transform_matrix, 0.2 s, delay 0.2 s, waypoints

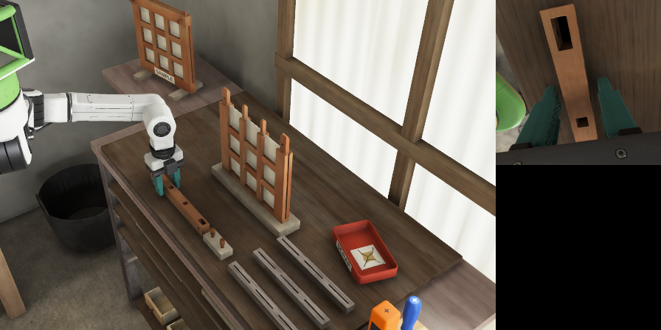R 788 10 884, 0 0 -100, 91 -41 0, 42. Base. Camera -140 -813 1980, 66 39 -64, 51 -86 0
matrix: 0.407 0.914 0.000 0.788 0.914 -0.407 -0.001 0.010 -0.001 0.001 -1.000 0.884; gripper: 0.042
base: 0.000 0.000 0.000

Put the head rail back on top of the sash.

matrix: 0.406 0.914 0.003 0.788 0.914 -0.406 0.002 0.011 0.003 0.002 -1.000 0.883; gripper: 0.000
